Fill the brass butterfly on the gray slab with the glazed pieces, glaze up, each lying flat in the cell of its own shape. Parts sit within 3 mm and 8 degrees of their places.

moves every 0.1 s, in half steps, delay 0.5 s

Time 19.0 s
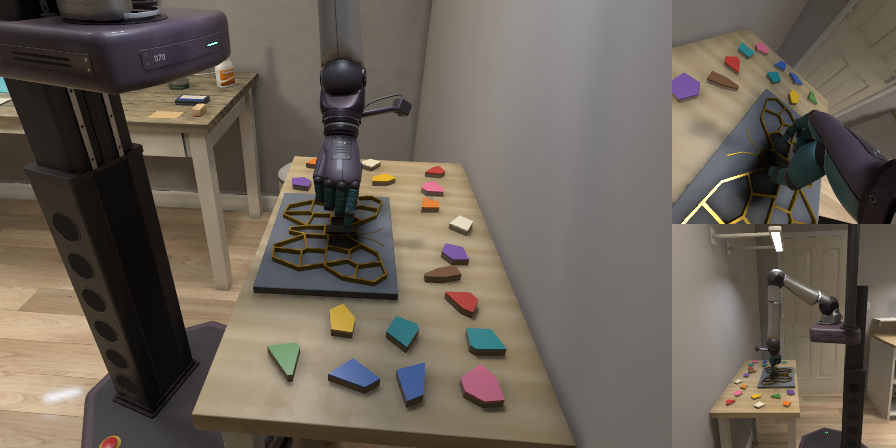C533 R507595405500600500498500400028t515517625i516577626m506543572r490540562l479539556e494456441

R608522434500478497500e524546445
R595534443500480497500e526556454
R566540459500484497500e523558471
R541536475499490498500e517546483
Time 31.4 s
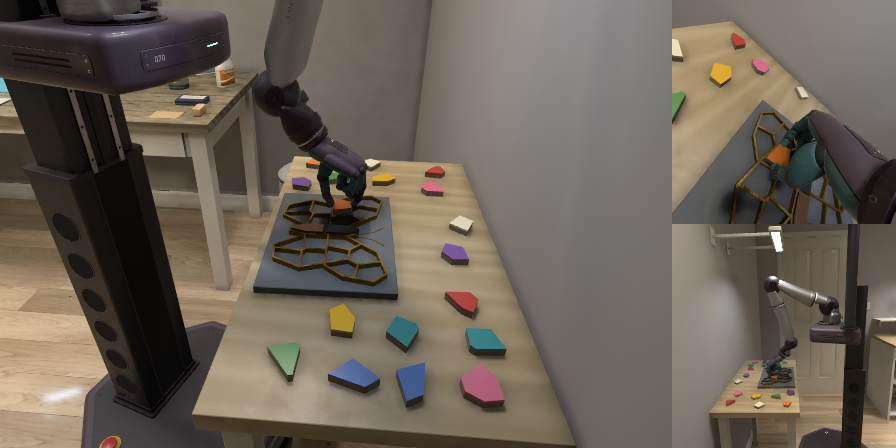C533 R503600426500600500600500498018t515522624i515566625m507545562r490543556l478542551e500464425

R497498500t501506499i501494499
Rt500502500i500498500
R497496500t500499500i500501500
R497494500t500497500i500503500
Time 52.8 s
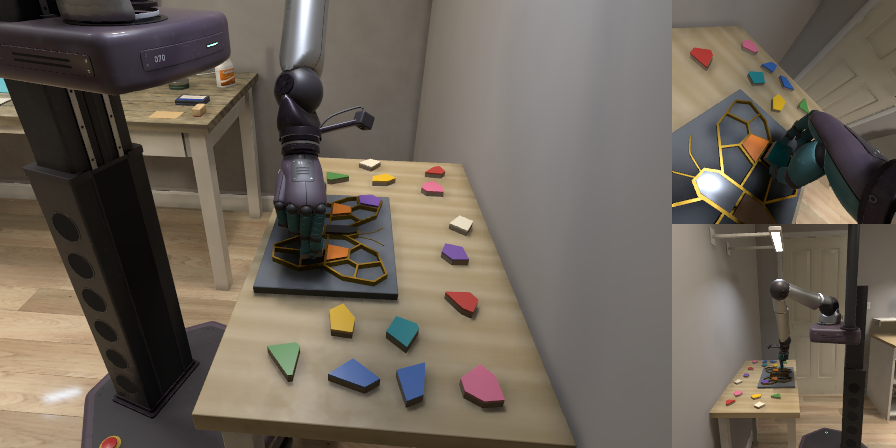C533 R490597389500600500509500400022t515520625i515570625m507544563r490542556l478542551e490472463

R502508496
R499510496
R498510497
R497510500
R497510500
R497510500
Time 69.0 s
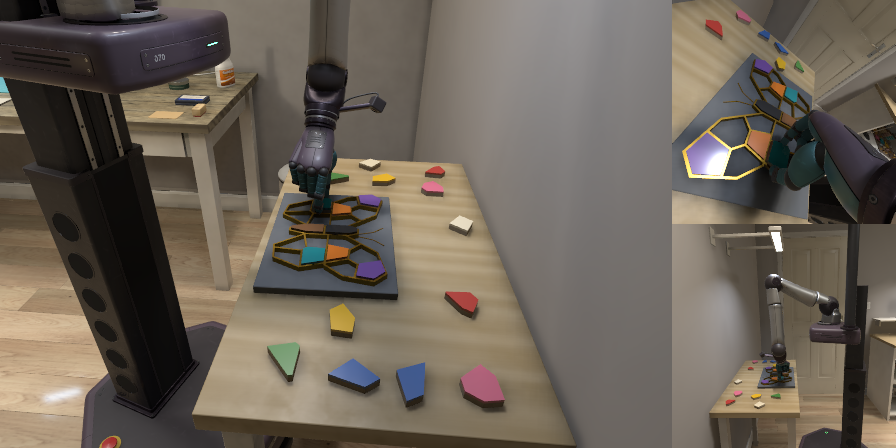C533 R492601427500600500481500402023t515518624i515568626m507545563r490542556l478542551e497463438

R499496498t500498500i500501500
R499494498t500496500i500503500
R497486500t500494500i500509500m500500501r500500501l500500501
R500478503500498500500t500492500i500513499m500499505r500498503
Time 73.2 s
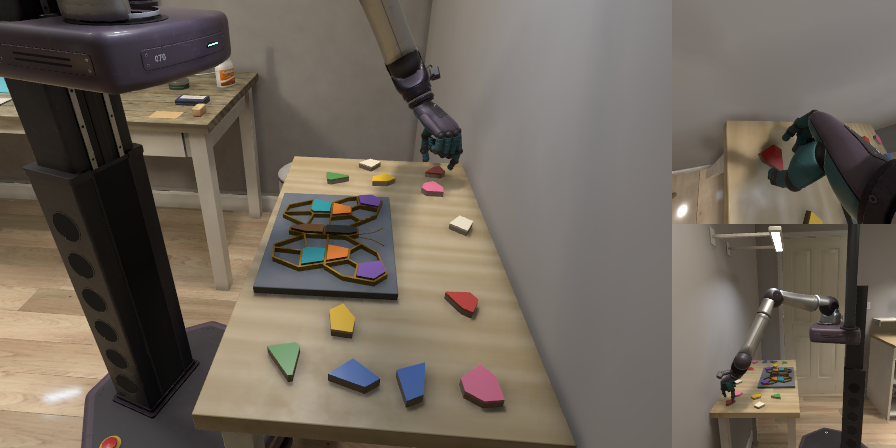C533 R559602479500600500576500435030t515515624i515577625m506544574r490540566l479539559e498482452

Rt500504500i500496500
Rt500504500i500496500
R499496498t500501500i500501500
R499482498t500504499i500496499r500500499
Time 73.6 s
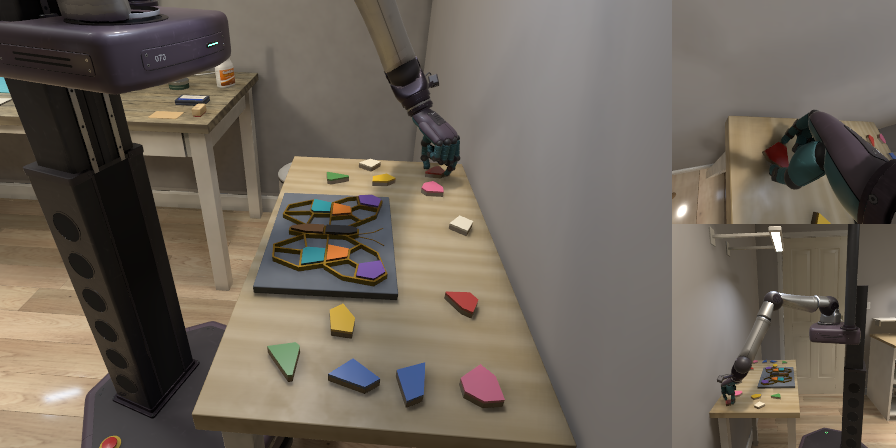C533 R559606479500600500576500435023t515520624i515572625m507544574r490540566l479539559e498485453

R495464496t501508498i501492498m500500497r500500497l500500498
R482442486500502500500i501491498l501500497
R463428470500506500500m500500497r500500497
R435436446500508500500t500508499m500500497r500500497l501501497e484408482
R407454424500510500500m500500497r500500497
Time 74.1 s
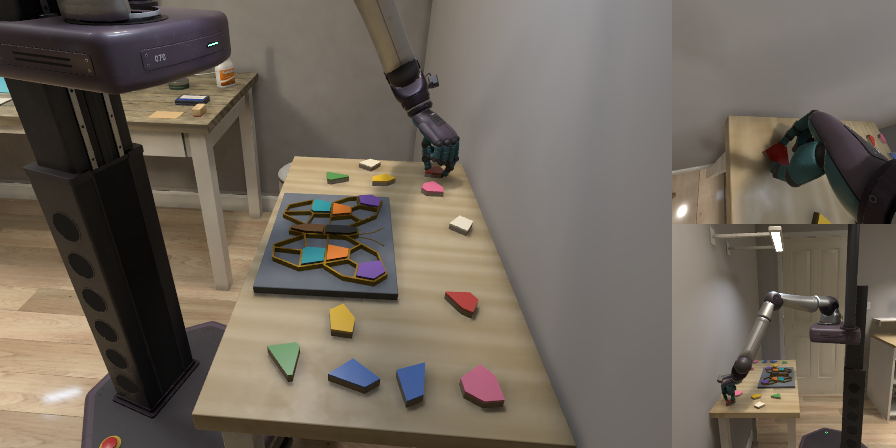C533 R559606479500600500576500435019t515523625i515570625m507544574r490540566l479539559e498485453

R387476407500512500500m500500497r500500497l500500498
R377488397500514500500m500500497r500500497l500500498
R375496393500514500500
R374498392498514501500m500500497r500501497l500501498
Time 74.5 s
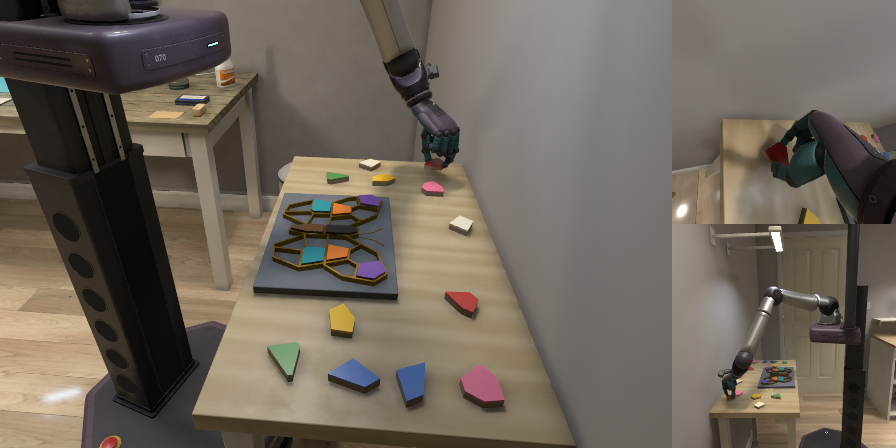C533 R557599477500600500575500434017t515525624i515568625m507544571r490540563l479539557e498478451

R372502393500512503500
R373504394500512503500m500500497l500501498
R382512403500512500500
R396518415500512500500m500501498r500501499l500501499
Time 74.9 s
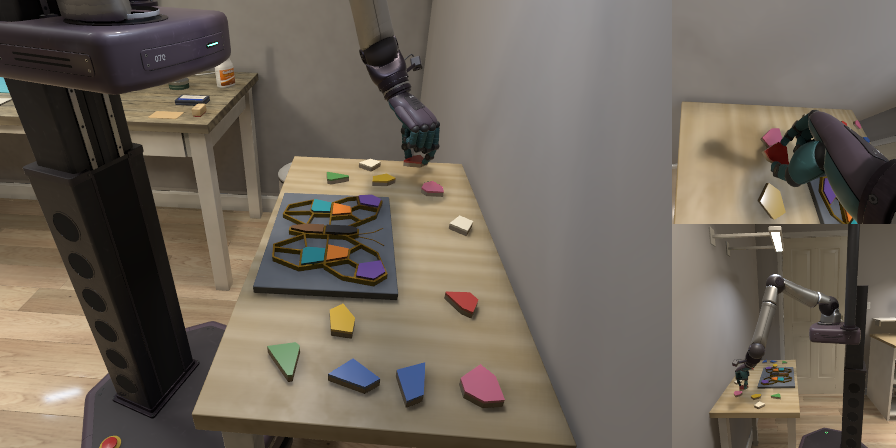C533 R541593463501600500571500429017t515525624i515568625m507544568r490540560l479540554e495463448

R425520438500510500500
R452518461
R476512481r499502499
R489506491498502501500
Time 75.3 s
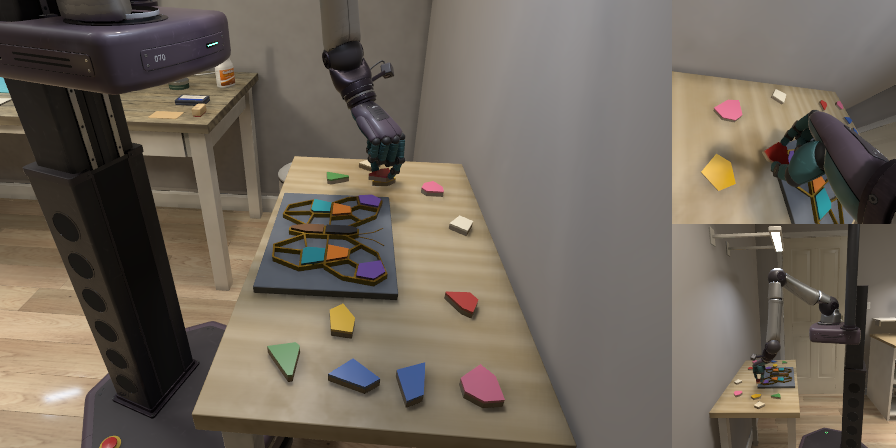C533 R521593446500600500565500424017t515525624i515568625m507544564r490541557l478541552e492456445

R495502496
hold
hold
hold
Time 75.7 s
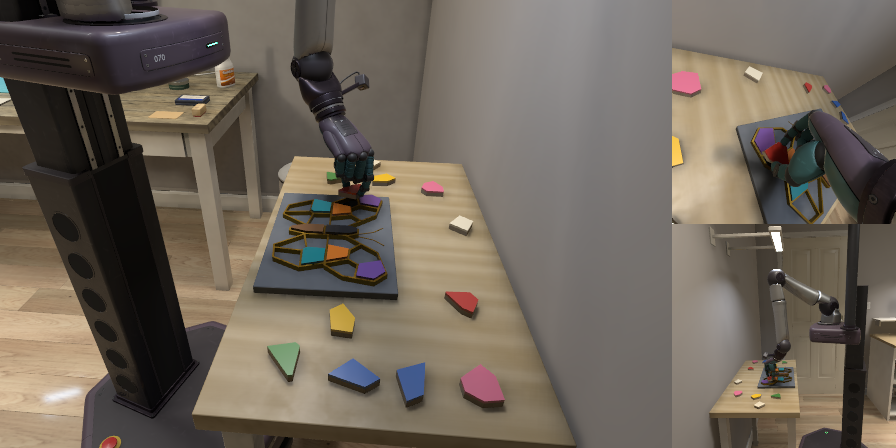C533 R507597434500600500561500421017t515525624i515568625m507545563r490542556l478542551e494459444

R497500500
R496504498
R494508499
R496510498
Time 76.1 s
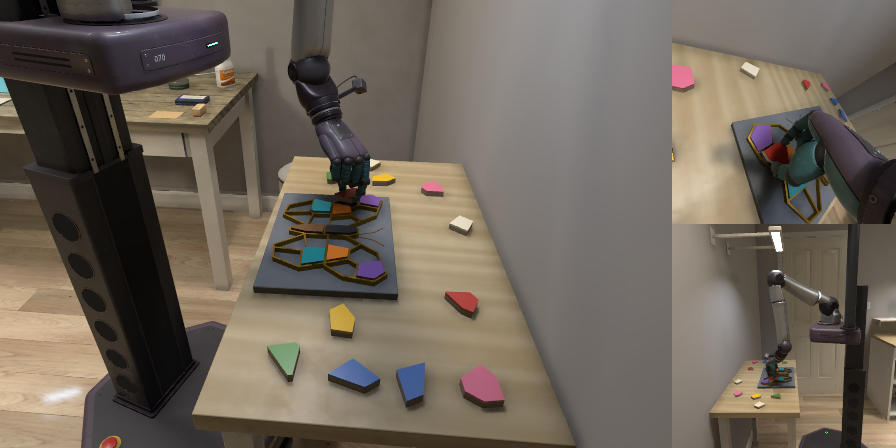C533 R506597433500600500560500420017t515525624i515568625m507545562r489543556l478542551e494459444

R496510498
R497510500
R497510500
R497510500
R499508498
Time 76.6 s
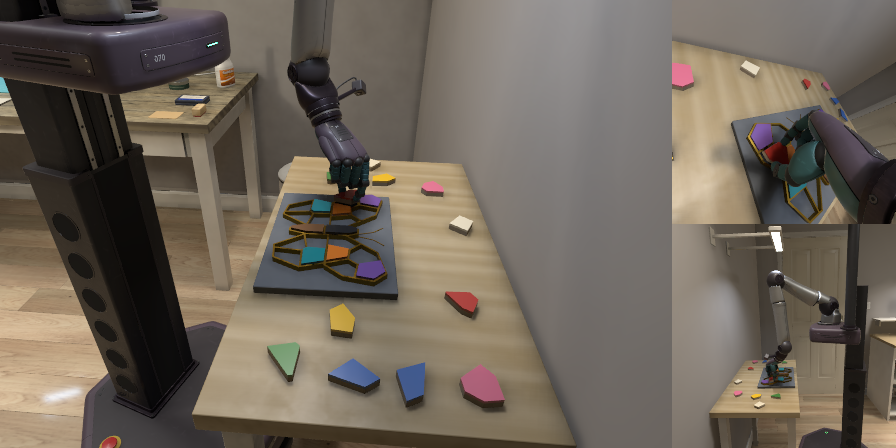C533 R506598433500600500560500420017t515525624i515568625m507545562r489543556l478542551e494460444

hold
hold
hold
R497498500t501506498i501494499
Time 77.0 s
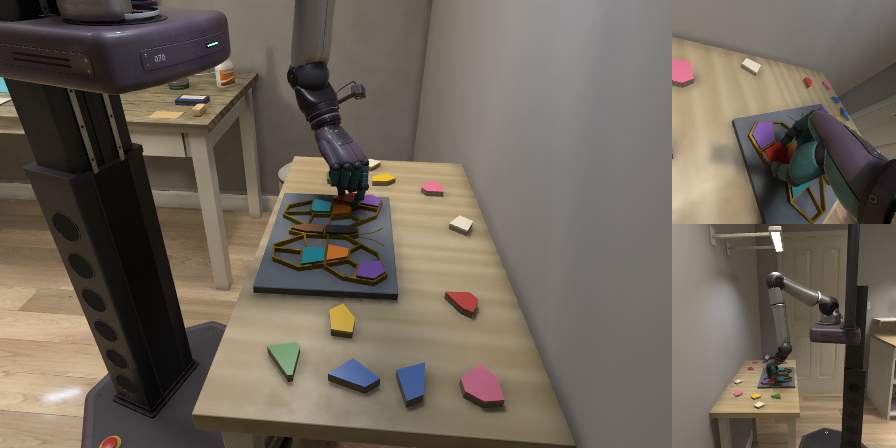C533 R506600433500600500560500420017t515525624i515568625m507545562r489543556l478542551e495462444

R497496500t500502500i500498500
Rt500499500i500501500
R497494500t500497500i500503500
R497486500t500495500i500505500
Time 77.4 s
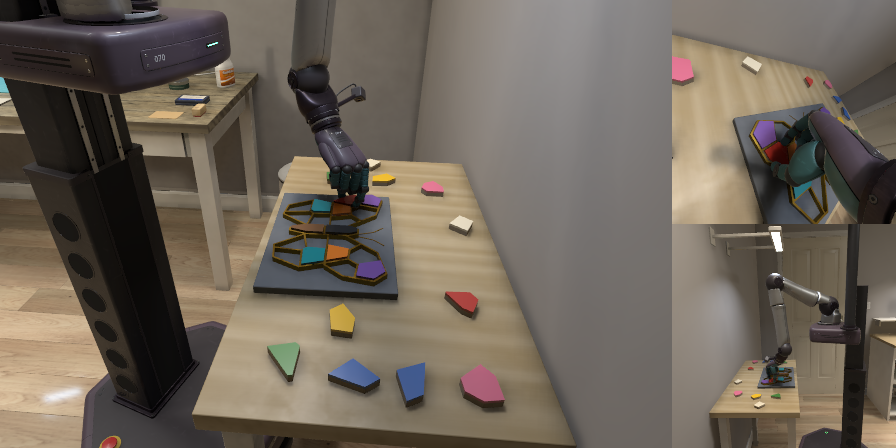C533 R506601433500600500560500420017t515525625i515568625m507545562r489543556l478542551e496463444

R498476501t500488500i500511500m500499505r500498504l500498504e488476504
R503464518t500490500m500499506l500499503
R509460543500496500500t500494500m500501507r500498507l501498506
R520464582502494499500m500500506r500500504l501500503
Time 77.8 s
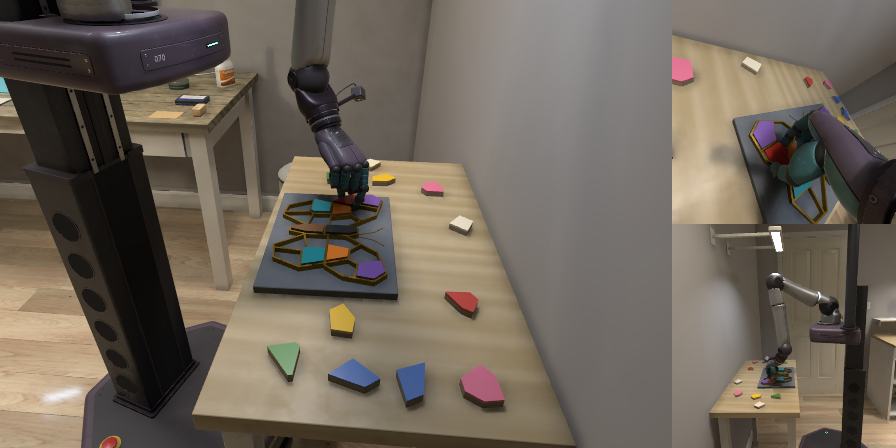C533 R506601433500600500560500420019t515523625i515570625m507545562r489543556l478542551e495463444

R529474615500490500500m499500505r500500504l500500503
R536486640500490500500m499499504l500500502
R538492653500488500500r500500502
R539500658500490500500m500500501r500500502
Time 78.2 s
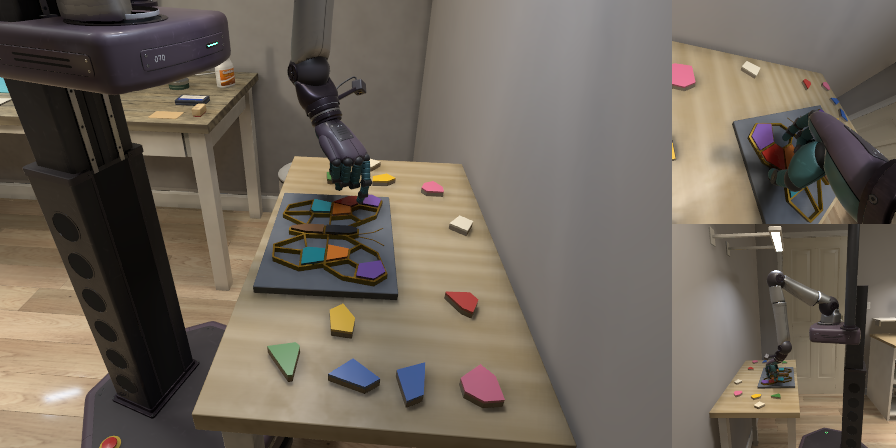C533 R506597434500600500560500420034t515513625i515580625m507544567r490541559l478540554e494460445

R537508656500490500500l501500501
R535522646500490500500r500499501
R532536628502490499500
R523540592502492499500l500499501
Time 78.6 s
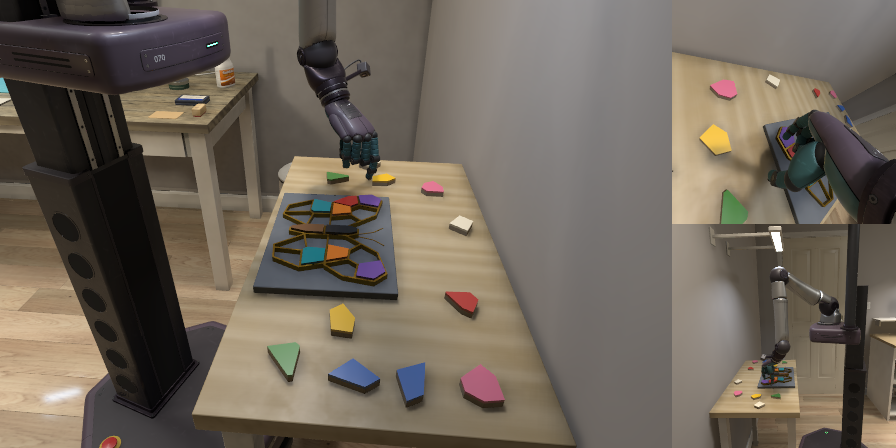C533 R511593453500600500564500423035t515512625i515581625m506544574r490541564l478540558e490456450

R514536557502494499500
R504522526
hold
R498502504
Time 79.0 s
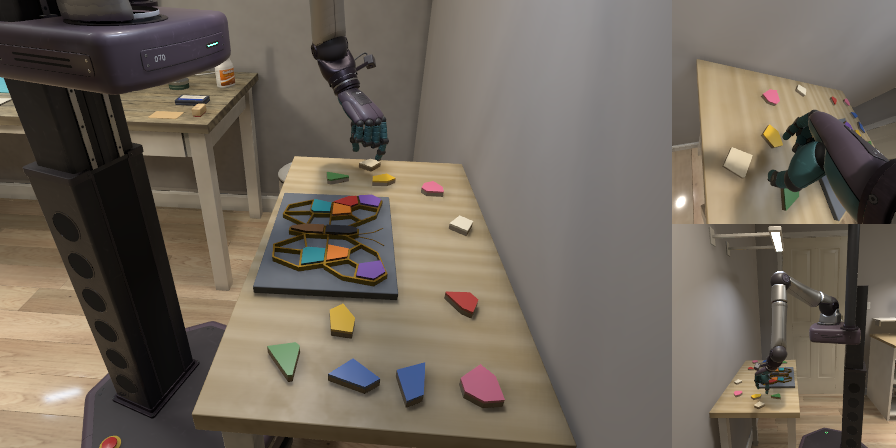C533 R518596481500600499569500428035t515512625i515581625m506544574r490540566l479540559e489465461

hold
hold
hold
R499512498t500505500i500495501
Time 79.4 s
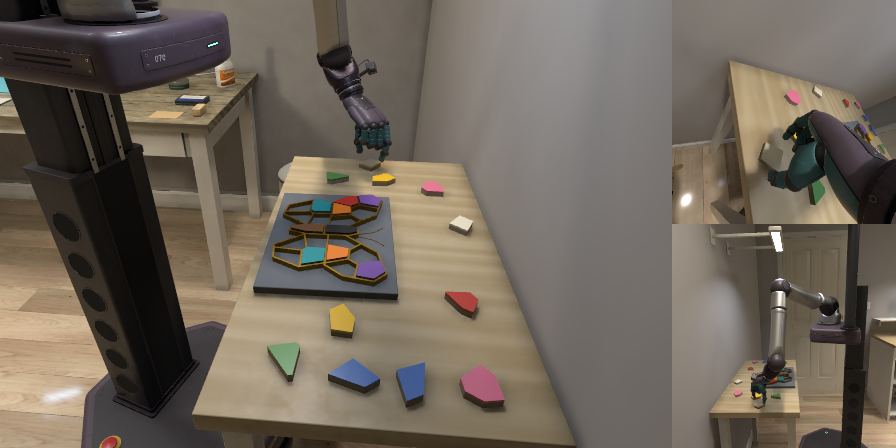C533 R520601488500600500571500430035t515512625i515581625m506544574r490540566l478539560e489472465

R499524498
R498530497i500495500
R499524498t500504500i500493500
Rt500504500i500493500
Rt500504500i500494500
R497500500t500505500i500493500
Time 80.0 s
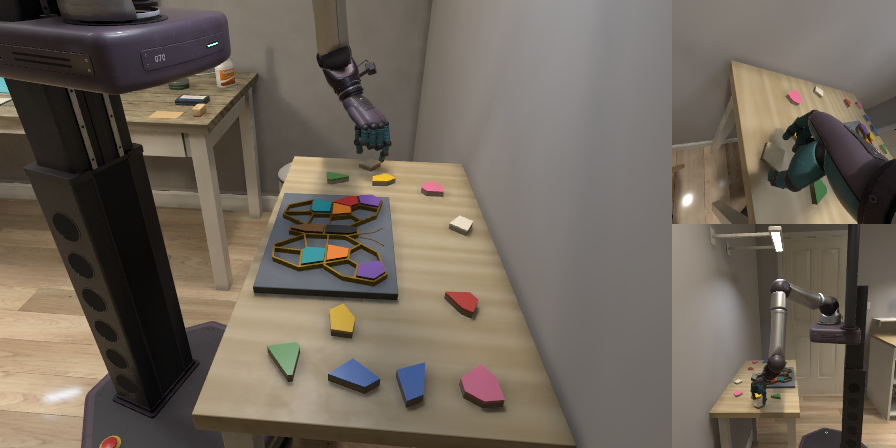C533 R520602488500600500571500430032t515514625i515579626m506544574r490540566l478539560e490473465

Rt500505500i500493500
Rt500505500i500493500
R499496498t500503499i500495498
R499482498t501507498i501491497m500500498r500500498l501501498
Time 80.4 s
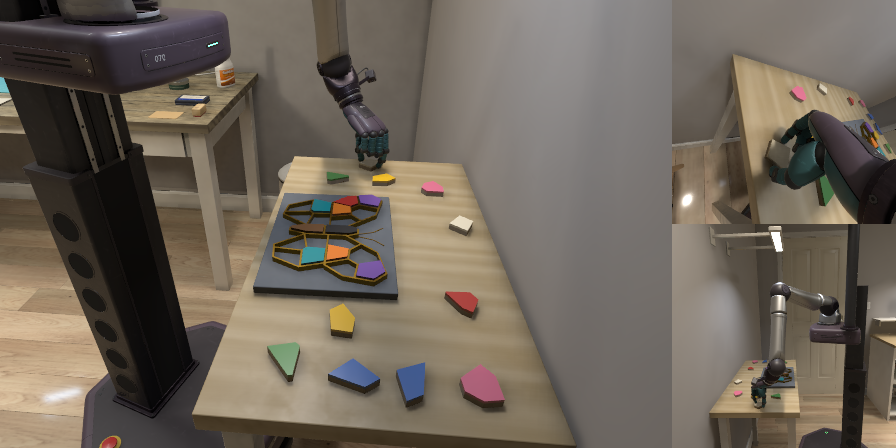C533 R520606488500600500571500430024t515519625i515572626m506544574r490540566l478539560e490476466

R496464495500498500500t501510498i501490497m500500497r500500497
R491442481500492500500t501511498m500500497l501501497e489440485
R480430460500486500500m500500497r500500497l501500497
R470438428500480500500m500500497r500500497
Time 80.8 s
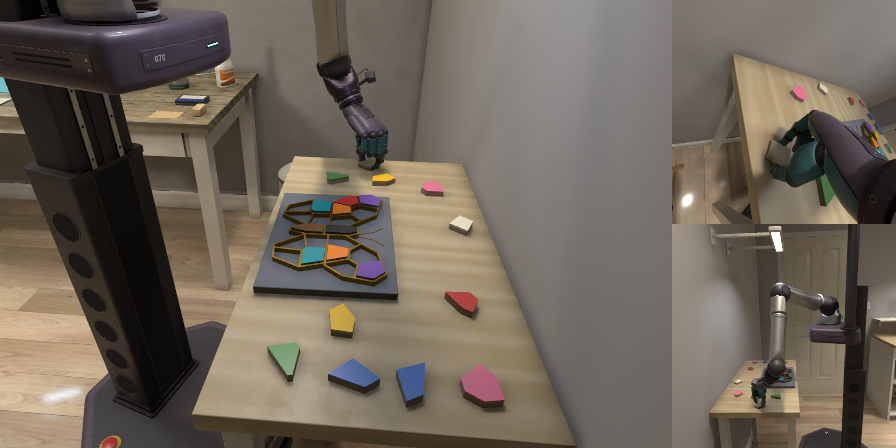C533 R520606488500600500571500430018t515522625i515567627m506544574r490540566l478539560e490476466

R457454397500474500500m500500497r500500497l500500498
R449476376500470500500m500500497r500500497l500500498
R444488365500468500500
R442496359498468501500m500500497r500501497l500501498
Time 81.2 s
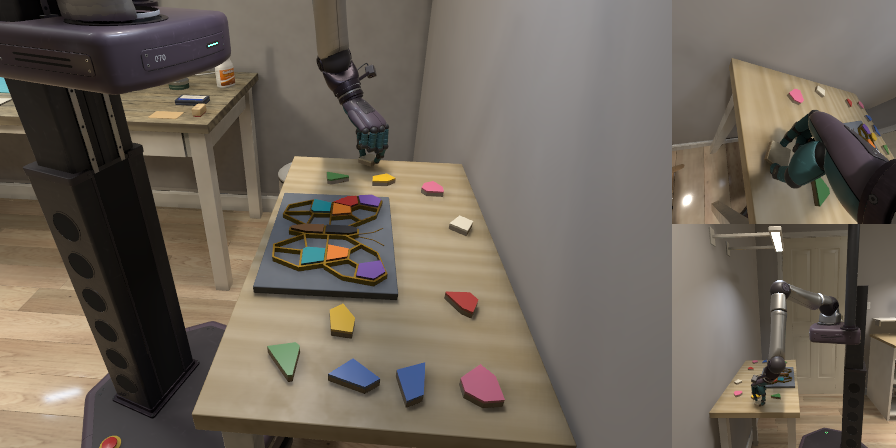C533 R520600487500600500573500431018t515522624i515566625m506544571r490540563l479540557e489468464

R442498359498470501500
R440498358500470503500m500500497l500501498
R440500360501468502500
R440502360501468502500t500510498m500501498r500501499l500501499
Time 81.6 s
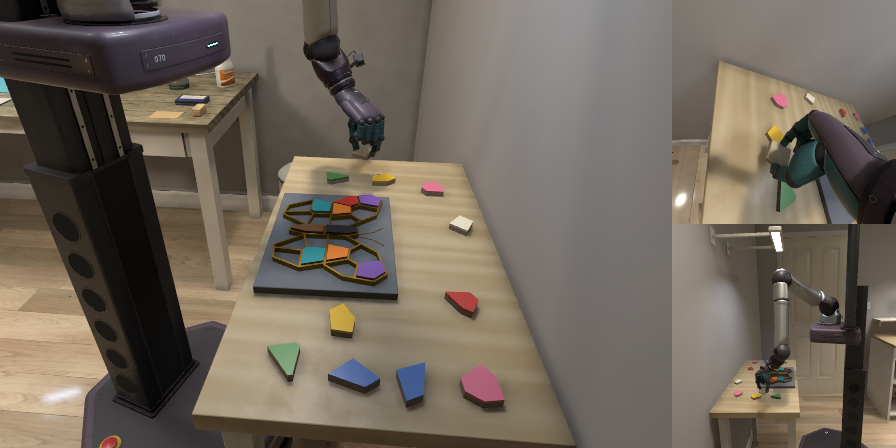C533 R514593471501600500582500443018t515522624i515566626m506544568r490540560l479540554e487457457

R438506364502468499500
R443512375502468499500
R448520392502470499500r500501499
R463522423503476500500
